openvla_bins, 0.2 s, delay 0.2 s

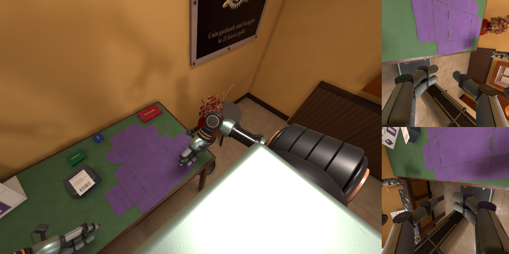R -27 159 655, -52 79 32, 58 4 82, 28, tips 0 -23 145, 12 22 147, -12 22 147. L -340 360 499, 52 12 85, 57 -78 -24, 28, tips 0 23 146, 12 -22 147, -12 -22 147. Base. Head -39 52. Camera 818, 0 -62 -79

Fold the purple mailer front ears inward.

128 128 128 128 128 128 57 128 128 128 128 128 128 128 128 128 128 128 128 128 128 128 57 128 128 128 128 128 128 128 128 128 126 113 127 128 128
